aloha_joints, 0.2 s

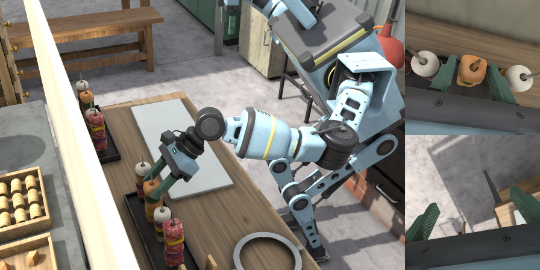R joints 153 53 -76 122 -55 110 -103, 363 -231 236, 0 0 -100, 0 100 0, 110. L joints 126 58 -78 74 -115 62 31, 727 499 138, 69 15 -71, 22 -98 1, 48. Torso joints 279. Base. Camera 771 1260 848, -17 -79 -59, -98 20 2
[2.192, 1.017, -1.365, 1.292, -2.005, 1.085, 0.548, 0.44, 2.663, 0.933, -1.324, 2.136, -0.956, 1.918, -1.790, 1.00, 0.279, 0.000, 0.000, 0.000]

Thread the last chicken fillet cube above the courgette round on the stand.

[2.229, 1.055, -1.394, 1.360, -1.995, 1.105, 0.579, 0.44, 2.664, 0.933, -1.323, 2.136, -0.954, 1.918, -1.789, 1.00, 0.279, 0.000, 0.000, 0.000]
